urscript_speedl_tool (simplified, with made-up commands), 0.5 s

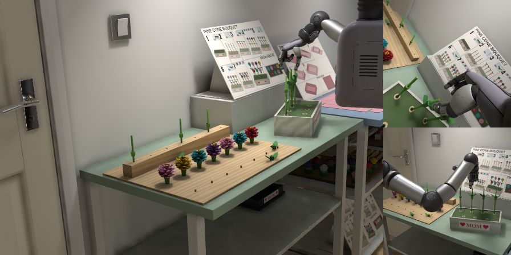R 353 308 1860, -7 100 -3, -92 -6 39, 24, tips 12 14 104, 13 65 106, 6 36 62, -8 34 56. Base. Camera 1311, -1 27 96, 100 5 0

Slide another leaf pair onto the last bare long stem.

speedl(in_tool([0.193, 0.011, 0.075, 0.05, -0.04, 0.01]), a=5)
rq_move(178)
set_thumb([0.000, 0.000, 0.000])
set_index([0.000, 0.000, 0.000])
set_middle([0.000, 0.000, 0.000])
set_ring([0.000, 0.000, 0.000])
set_base([0.000, 0.000, 0.000])
